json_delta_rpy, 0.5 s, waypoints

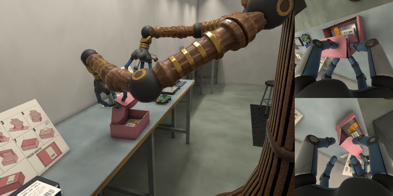R 714 -122 1084, 17 32 -93, -20 94 29, 80, tips 0 -50 179, 50 0 179, 0 50 179, -50 0 179. L 741 100 1001, -14 -45 -88, -54 78 -31, 55, tips 0 39 178, 38 0 177, -1 -36 177, -34 0 176. Base. Camera 179 1040 1362, 36 -88 -31, -93 -36 -4

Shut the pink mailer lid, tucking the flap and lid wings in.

{"right": {"position": {"x": 33.8, "y": 10.1, "z": -9.2}, "rotation": {"roll": 0.1, "pitch": 20.7, "yaw": -4.5}, "thumb": {"thumb_x": 0.0, "thumb_y": 0.8, "thumb_z": 0.0}, "index": {"index_x": -0.2, "index_y": 0.0, "index_z": -0.1}, "middle": {"middle_x": 0.0, "middle_y": 0.1, "middle_z": -0.1}, "ring": {"ring_x": 0.8, "ring_y": 0.0, "ring_z": -0.1}}, "left": {"position": {"x": -0.5, "y": -0.4, "z": -2.7}, "rotation": {"roll": 0.2, "pitch": 0.0, "yaw": -0.1}, "grip": 0.26, "thumb": {"thumb_x": 0.0, "thumb_y": -2.1, "thumb_z": -0.5}, "index": {"index_x": -1.9, "index_y": -0.2, "index_z": -0.3}, "middle": {"middle_x": 1.0, "middle_y": 1.6, "middle_z": -0.4}, "ring": {"ring_x": 0.1, "ring_y": 0.0, "ring_z": 0.0}}, "base": {"forward": -0.3, "left": 0.2, "turn_left": 0.0}}
